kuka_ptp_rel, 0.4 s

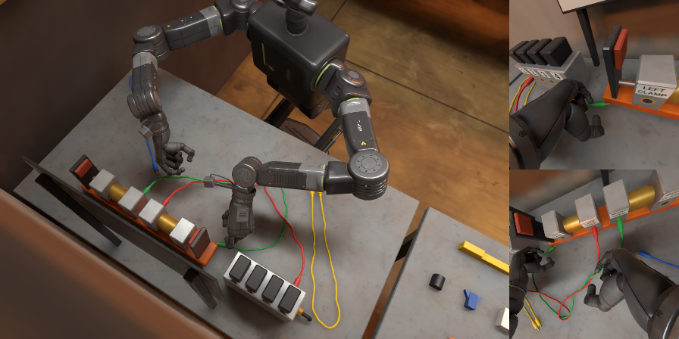R joints 96 20 -72 78 -83 78 -87, 536 61 974, -45 72 -54, 70 -9 -71, 15, tips 18 26 106, 17 68 108, 6 43 74, -10 40 66, -21 39 60. L joints 119 48 -117 108 -123 77 -52, 582 264 890, 28 -20 -94, -57 -82 0, 15, tips 17 -25 107, 17 -68 108, 6 -43 74, -10 -40 66, -21 -39 60. Torso joints 195. Base. Camera 748 528 1943, -32 -30 -90, -72 69 2

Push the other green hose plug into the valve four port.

R: GRIP(14.7)
L: PTP_REL {A1 -2.50, A2 -0.55, A3 -0.48, A4 -3.80, A5 -2.27, A6 -3.28, A7 -0.54}
L: GRIP(15.7)
